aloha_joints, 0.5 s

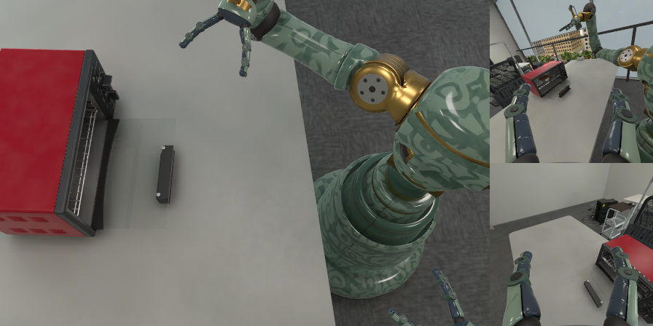R joints 43 82 40 113 96 -90 102, 307 -355 458, 94 19 -29, 21 -98 5, 83, tips 0 -49 96, 0 49 97. L joints 72 29 -14 97 -53 83 -136, 382 66 386, -21 -97 -7, -93 22 -29, 83, tips 0 50 96, 0 -49 97. Torso joints 260. Camera 583 -73 1014, -29 -24 -93, -64 77 1
[1.262, 0.498, -0.252, 1.693, -0.927, 1.454, -2.369, 1.00, 0.000, 0.050, 0.096, 0.000, -0.049, 0.097, 0.754, 1.437, 0.696, 1.972, 1.669, -1.578, 1.783, 1.00, 0.000, -0.049, 0.096, 0.000, 0.049, 0.097, 0.260]

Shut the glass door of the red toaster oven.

[1.264, 0.499, -0.251, 1.691, -0.926, 1.455, -2.368, 1.00, 0.000, 0.050, 0.096, 0.000, -0.049, 0.097, 0.726, 1.389, 0.710, 2.028, 1.550, -1.643, 1.661, 0.73, 0.000, -0.036, 0.096, 0.000, 0.035, 0.096, 0.260]
